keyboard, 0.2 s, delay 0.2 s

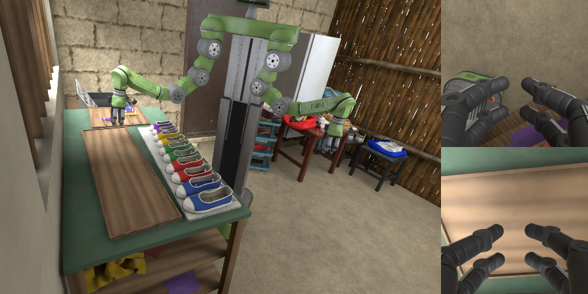R -492 534 1224, -12 99 -6, 48 0 -88, 22, tips 19 -19 146, 18 19 146, -18 19 147, -18 -20 147. L 618 491 1103, 0 100 0, -10 0 -99, 12, tips 18 15 147, 18 -14 147, -18 -14 147, -18 14 147. Base. Camera 1420, 6 44 89, 99 -13 0

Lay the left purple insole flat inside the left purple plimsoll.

B -36 -44 0.0
